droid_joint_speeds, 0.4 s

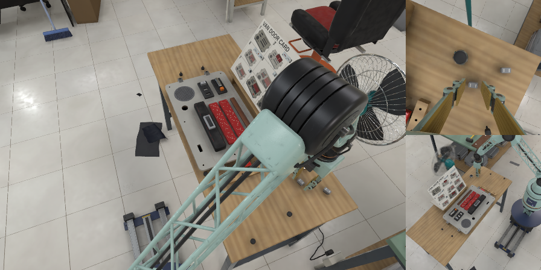R joints 75 40 104 0 36 1, 231 -740 37, 0 0 -100, -97 -26 0, 50. Torso joints 30. Base. Camera -38 -177 1036, 53 -21 -82, -36 -93 0

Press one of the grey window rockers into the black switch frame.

[0.00, 0.00, 0.00, 0.00, 0.00, 0.02, 0.90, 0.000, 0.000, 0.000, 0.000]
